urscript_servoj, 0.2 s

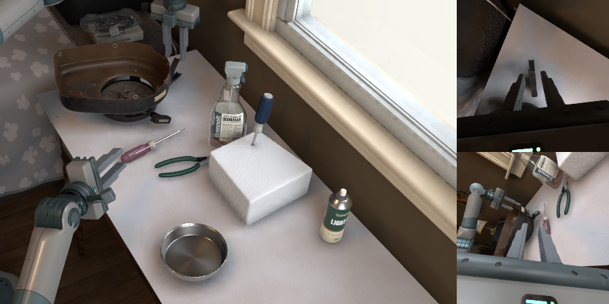R joints 54 10 -71 117 -136 40 -93, 458 284 128, 11 96 -25, 30 -27 -92, 25. L joints 103 88 -96 76 86 -94 -111, 447 783 92, 2 5 -100, 99 -15 1, 36. Torso joints 495. Camera 874 -690 1160, -12 72 -69, 97 23 7
servoj([0.9482, 0.1685, -1.2395, 2.0360, -2.3718, 0.6995, -1.6241]) # right
rq_move(205) # right
servoj([1.7929, 1.5320, -1.6822, 1.3212, 1.5085, -1.6475, -1.9345]) # left
rq_move(183) # left
set_torso([0.495])

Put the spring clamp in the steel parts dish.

servoj([1.7395, 1.5349, -1.7097, 1.3175, 1.5206, -1.5752, -2.0046]) # left
